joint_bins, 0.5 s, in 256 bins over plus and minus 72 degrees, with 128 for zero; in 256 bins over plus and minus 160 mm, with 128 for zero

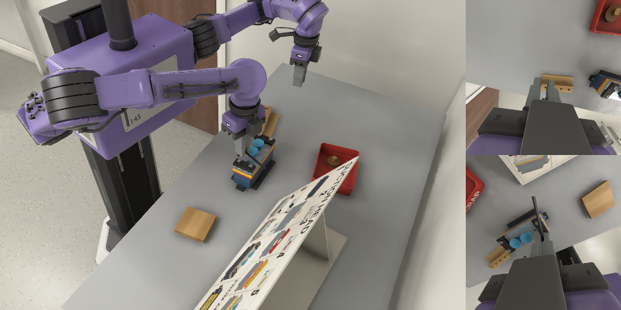R joints 131 8 69 97 104 90 -124, 401 52 139, 0 0 -100, -13 -99 0, 4. L joints 116 95 88 128 -20 -142 109, 343 378 147, 0 0 -100, 30 -95 0, 15. Torso joints 637. Base. Camera 819 -470 808, -45 53 -72, 75 66 1

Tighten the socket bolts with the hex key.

128 127 128 128 128 128 128 0 128 128 128 128 128 128 128 42 128 128 128 128
